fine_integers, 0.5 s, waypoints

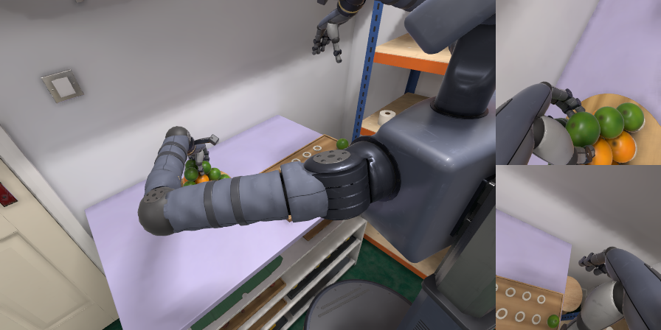R 500 -60 453, 0 0 -100, 100 0 0, 96, tips 15 -12 123, 21 106 124, 4 106 125, -13 107 122, -28 104 102. L 588 393 126, 0 0 -100, -91 42 0, 44, tips 14 -17 125, 24 -76 126, 6 -75 126, -10 -43 56, -22 -42 51. Base. Camera -197 464 706, 75 -23 -62, -38 -92 -11
50031,-5974,45272,-22216,-22211,11,9600,1494,-1204,12306,2112,10566,12424,394,10634,12532,-1255,10669,12162,-2816,10436,10223,58805,39277,12562,-16898,26463,-28,4412,1427,-1650,12463,2366,-7605,12578,604,-7520,12568,-956,-4256,5620,-2173,-4156,5139,0,0,0

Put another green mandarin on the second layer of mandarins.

50044,-5975,45268,-22219,-22211,5,9600,1492,-1200,12307,2113,10562,12425,393,10631,12533,-1256,10666,12164,-2816,10434,10224,58732,39125,13698,-16784,26525,-27,5610,1522,-1154,12458,2365,-8190,12576,603,-8201,12566,-952,-4073,6216,-2073,-3956,5638,-1,2,-12
